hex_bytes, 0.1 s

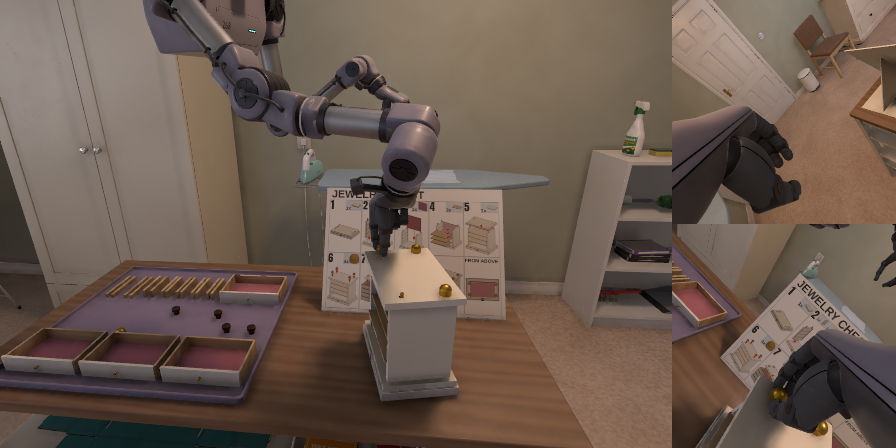R 83 299 680, 0 100 0, -12 0 99, 12, tips 15 32 124, 22 60 126, 5 58 125, -12 43 56, -28 40 51. L 198 138 1252, 12 99 3, -92 10 38, 25, tips 15 -27 124, 22 -67 125, 5 -66 125, -13 -67 122, -32 -68 110. Base. Camera 1329, -1 35 94, 100 2 0

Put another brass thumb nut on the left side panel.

8047FF806801801A3CFF2800800800800800800800800800800800800800800800800800800800800800BDC800800800800800800800800800800800800800800800800800800
